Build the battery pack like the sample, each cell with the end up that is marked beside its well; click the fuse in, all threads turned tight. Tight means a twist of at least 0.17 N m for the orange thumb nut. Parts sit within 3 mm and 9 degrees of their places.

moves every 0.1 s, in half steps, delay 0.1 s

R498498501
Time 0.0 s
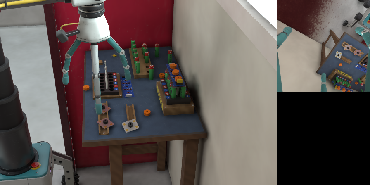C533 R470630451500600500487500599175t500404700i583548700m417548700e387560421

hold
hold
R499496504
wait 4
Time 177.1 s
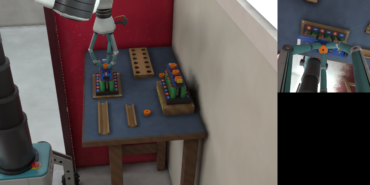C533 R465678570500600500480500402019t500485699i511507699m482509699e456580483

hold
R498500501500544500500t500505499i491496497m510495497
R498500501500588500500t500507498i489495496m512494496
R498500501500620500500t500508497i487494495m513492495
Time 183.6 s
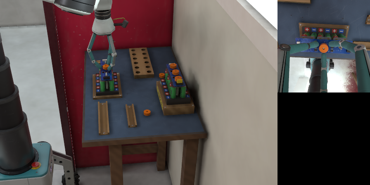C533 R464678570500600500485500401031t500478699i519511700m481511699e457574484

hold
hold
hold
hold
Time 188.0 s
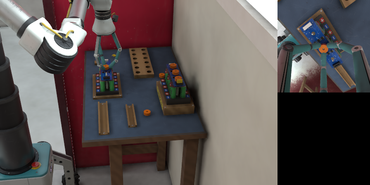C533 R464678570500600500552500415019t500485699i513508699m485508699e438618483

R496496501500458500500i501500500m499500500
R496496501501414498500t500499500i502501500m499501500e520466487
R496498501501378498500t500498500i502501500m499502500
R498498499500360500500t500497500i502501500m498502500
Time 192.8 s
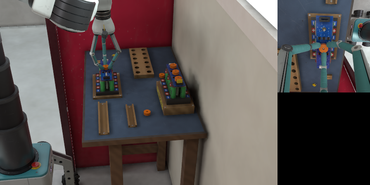C533 R464678569500600500417500555019t500484698i514506699m486508699e453588481

R499496502500634500500t500507498i486498495
R499496502500634500500t500508498i484497495m513491495
R499496502500634500500t500509497i483496494m515490494
R499496502498632499500t500510497i482496494m516489494e487532496
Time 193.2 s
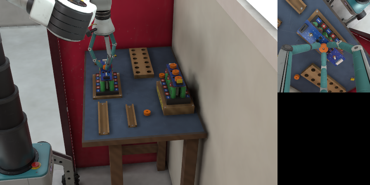C533 R464678569500600500481500598019t500484698i514507699m486508699e450594480

R499498502498632499500
R499496502500634500500t500509497
R499496502500634500500
R499496502500634500500e482532497
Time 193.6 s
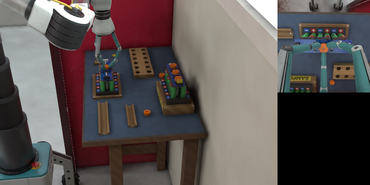C533 R464678570500600500557500582019t500485698i513507699m486508699e448601480

R499496502500634500500
R499496502500634500500
R500496500500634500500
R498496499500634500500i482497494m516490494
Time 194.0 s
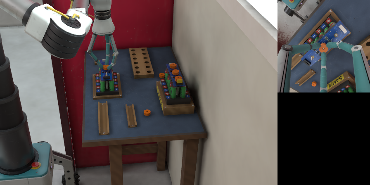C533 R464678570500600500599500517019t500484698i513507699m486508699e444607480

R498496499498634499500e479536502
R498496499498634499500
R498496499500632500500
R498496499500626500500
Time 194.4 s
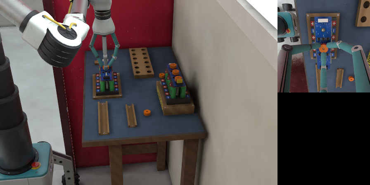C533 R464678570500600500581500441019t500484698i513507699m486508699e440614482

R498496501500590500500
hold
hold
R496496501m517491494
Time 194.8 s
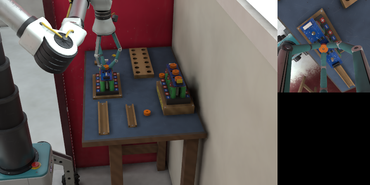C533 R464678570500600500552500415019t500484698i513508699m485508700e438618483

hold
hold
R498496501500492500500t500504499i491498497m508495497
R498496501500476500500t500499500i499500500m500499500e510484492
R498496501500436500500i501500500m499500500
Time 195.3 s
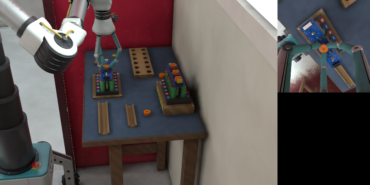C533 R464678570500600500554500416019t500484699i513508699m485508700e438618483

R496496501500396500500t500499500i501501500m499501500
R498498501500368500500t500498500i502501500m499502500
R498498501500356500500t500498500i502501500m498502500e527450487
R498498501500352500500t500498500i502501500
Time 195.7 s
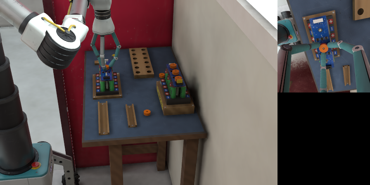C533 R464678570500600500592500462025t500481699i515510700m483509700e442611481

R498498501500352500500i503501500m498501500
R498498501500352500500
R498498501500352500500t500499501e522454494
R498498501500352500500t500498501
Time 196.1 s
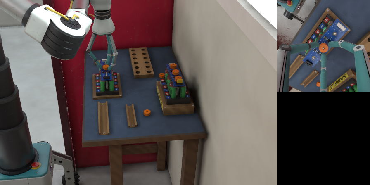C533 R464678570500600500588500547029t500480699i518511700m481511700e446603480

R498498501500352500500
R498498501500352500500
R498498501500352500500e518456497
R498498501500352500500
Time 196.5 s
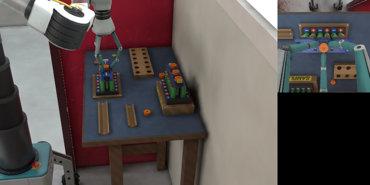C533 R464678570500600500520500598031t500478700i519511700m481511700e450596480

R499496502500352500500
R498498501500352500500
R498498501500352500500i501500500e514458502
R498498501500352500500
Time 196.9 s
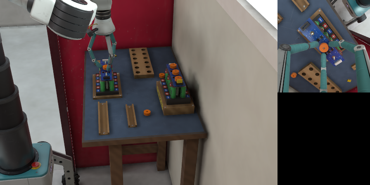C533 R464678570500600500437500577031t500478700i519511700m481511700e453589481

R498498501501352498500
R498498501501352498500
R498498501500352500500
R498496501498352499500
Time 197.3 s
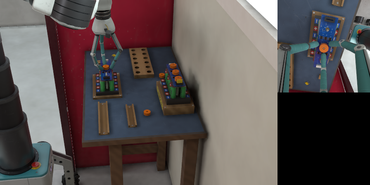C533 R464678570500600500400500500031t500478700i519511700m481511700e455583481

R499498502500352500500e512460510
R498498501500352500500
R498498501500352500500
R498498501500352500500
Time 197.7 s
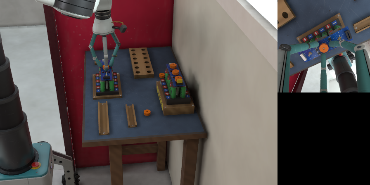C533 R464678570500600500436500423031t500478700i519511700m481511700e457576483

R498498501500360500500
R498498501500400500500
hold
R498498501500482500500
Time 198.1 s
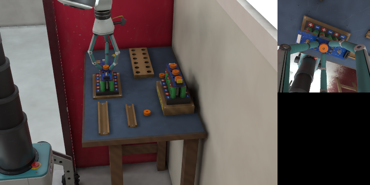C533 R464678570500600500504500400031t500478700i519511700m481511700e458572485

hold
hold
hold
R498498501500514500500t500506500i495498500m506497500
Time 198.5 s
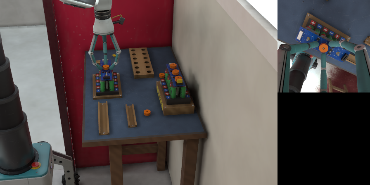C533 R464678570500600500508500400031t500478700i519511700m481511700e458572485

R498498501500528500500
R498498501500538500500t500506500i495497500m506497500
R498498501500546500500t500502499i499499499m502499499e497506495
R498498501500572500500t500506498i494497498m507496497
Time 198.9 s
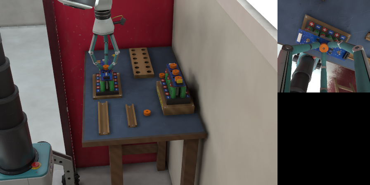C533 R464678570500600500492500400022t500483700i515508700m486509700e457573484

R499498502500600500500t500510496i488495495m511492495
R499498502500622500500
R500498500498630499500i488495496
R498496501498632499500
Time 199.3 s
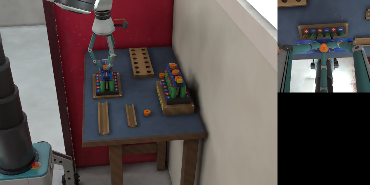C533 R464678570500600500438500421019t500484699i514508699m486508699e456578483

R498496501498634499500e491528489
R498496501500634500500
R498496501501634498500
R498496501500634500500
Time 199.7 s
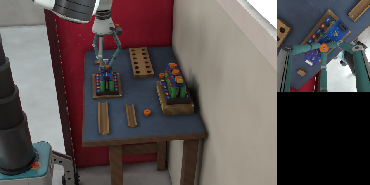C533 R464678570500600500401500489019t500484699i514508699m486508699e454583481

R498498501500634500500e489528493
R498498501500632500500
R498496501500632500500
R498496501500634500500
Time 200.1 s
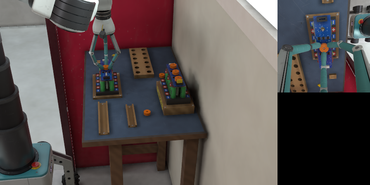C533 R464678570500600500422500563019t500484699i514508699m487508699e453589480

R497496503500634500500
R497496503500634500500
R497496503500634500500e487532496
R497496503500634500500
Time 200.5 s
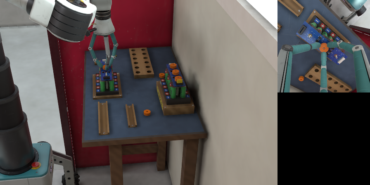C533 R464678569500600500491500600019t500484699i514508699m487508699e450595480

R497496503500634500500
R497496503500632500500
R499496502500632500500i488495496m511492496
R499496502500634500500e482534499
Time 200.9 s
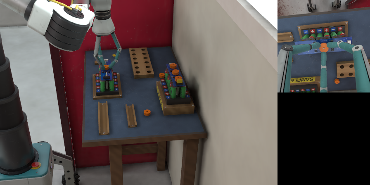C533 R464678570500600500565500576019t500484699i514508699m486508699e447602480

R499496502500634500500
R499496502500634500500
R499496502500634500500
R499496502500634500500e478538504
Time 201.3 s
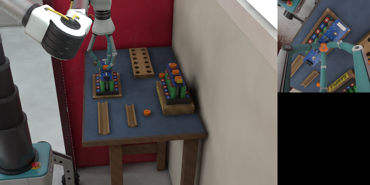C533 R464678570500600500600500507019t500484699i514508699m486507699e444609481

R499496502500634500500
R499496502500634500500i489496497m511494496
R498496501498626499500i489495496m512493495e477538508
R498496501498588499500
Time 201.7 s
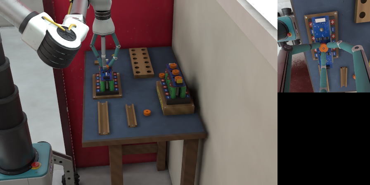C533 R464678570500600500575501434019t500483699i514508699m486507700e439616482

R499496502498546499500t500509498m511493496
hold
R498496501501504498500
Rt500511497i488495496m513492495
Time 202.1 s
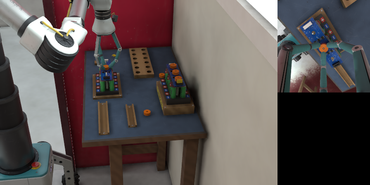C533 R464678570500600500552500415019t500483699i514508699m486507700e439617483

Rt500512496i487494495m514491494
R499496502500500500500t500510497i488494496m513492495
R499496502500496500500t500505499i494497498m506496498
R499496502500488500500t500499500i500499500m500500501
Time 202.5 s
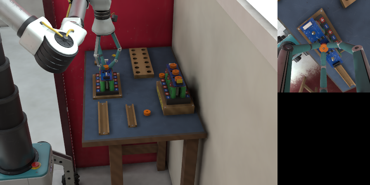C533 R464678570500600500552500415019t500484699i514508699m486507700e438617483

R498496501500458500500i501500500m499501500
R498496501500416500500t500499500i502501500
R498498501500378500500t500498500i502501500m499501499e525456486
R498498501500360500500t500497500i502501500m499502500
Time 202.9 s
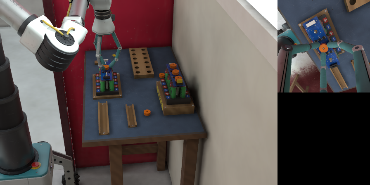C533 R464678570500600500576500435024t500482700i515509699m483508700e441614482

R498498501500354500500t500497500i503502500m497502500
R498498501500352500500m497502500
R498498501500352500500t500499500e524452490
R498498501500352500500m500501500
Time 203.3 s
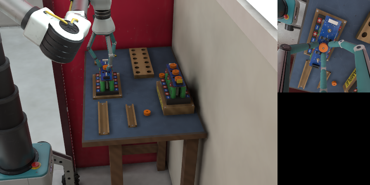C533 R464678570500600500599500516031t500478700i518511699m481510700e445606480

R498498501500352500500
R498498501500352500500
R498498501500352500500e519454497
R498498501500352500500
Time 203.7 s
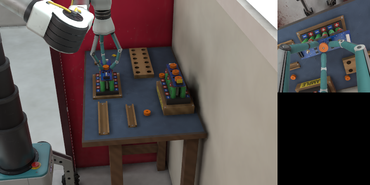C533 R464678570500600500550500586031t500478700i519511699m481511700e449598480

R499498502501352498500
R498498501500352500500
R498498501500352500500
R498498501498352499500e516458502
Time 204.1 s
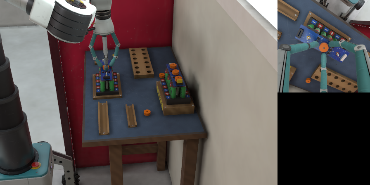C533 R464678570500600500465500594031t500478700i519511699m481511700e452591480

R498498501501352498500
R498496501500352500500
R498498501500352500500
R499498504500352500500e512460508
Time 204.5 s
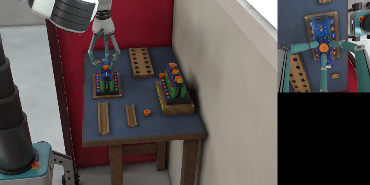C533 R464678570500600500406500533031t500478700i519511699m481511700e454585481

R498498501500352500500
R498496501500352500500
R498498501501352498500
R498498501501352498500
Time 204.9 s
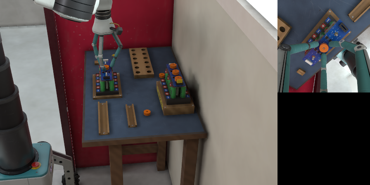C533 R464678570500600500415500448031t500478700i519511699m481511700e456578483

R498498501500352500500e509462507
R498498501500352500500
R499498502500378500500
R498498501500424500500
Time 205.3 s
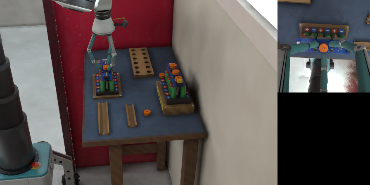C533 R464678570500600500485500401031t500478700i519511699m481511700e458572485

hold
hold
hold
hold
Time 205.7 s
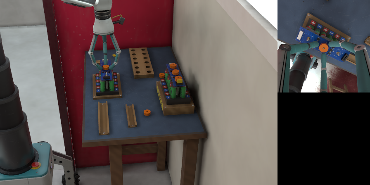C533 R464678570500600500508500400031t500478700i519511699m481511700e458572485

R499498502500514500500t500503500i498499500m503498500
R499498502500528500500t500505500i496498500m505497500
R498498501500538500500t500505500i496498500m505497500
R498498501498546499500t500505500i496497500m505497500
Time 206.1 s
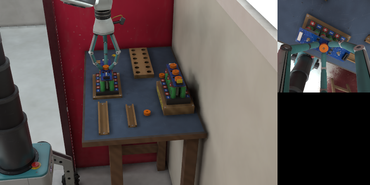C533 R464678570500600500499500400024t500482700i516509699m484509700e458573484

R498498501498572499500t500501500i496497500m501499499
R498498501500600500500t500506498i494497498m507496497
R500498500501622498500t500513495i485493494m515490494e492522485
R498498501500630500500t500516494i481492492m519488492
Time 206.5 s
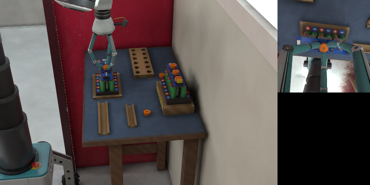C533 R464678570500600500454500411020t500484700i515507700m486509700e457576483

R498498501500632500500
R498498501500634500500t500514495m518487492
R496496501500634500500i481494493
R496496501500634500500t500513496
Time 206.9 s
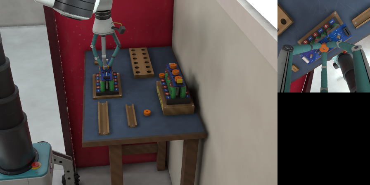C533 R464678570500600500405500470018t500485699i514506699m487509699e455581482

R497498503500634500500
R497498503500634500500e489530493
R497496503500632500500t500514495i479494492m518485492
R497496503500632500500t500516494i476493491m520484491
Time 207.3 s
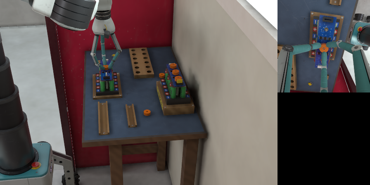C533 R464678569500600500412500547018t500485699i514506699m487509699e453587481

R497496503500634500500t500513496i480496493m516486493
R499496504500634500500
R499496502500634500500t500514495i478495492m518484492e487530496
R499498502500634500500i478496492m517484492
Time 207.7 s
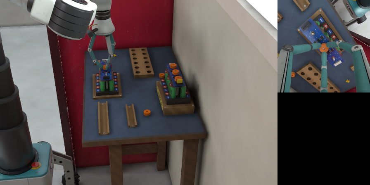C533 R464678570500600500471500596018t500485699i514506699m487509699e451593480

R499496502500634500500t500516494i475495490m519482490
R499496502500634500500t500518493i472494489m521481489
R499496502500634500500t500519493i470494488m522479488
R499496502500634500500e484534498
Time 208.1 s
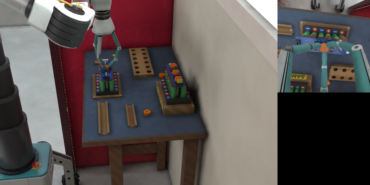C533 R464678570500600500548500588017t500486698i515505699m488510699e448600480

R499496502500634500500i469497488m520477488
R501496502500630500500
R501496502500606500500i468500488m519475489
R499496502500578500500i467501488m518474488
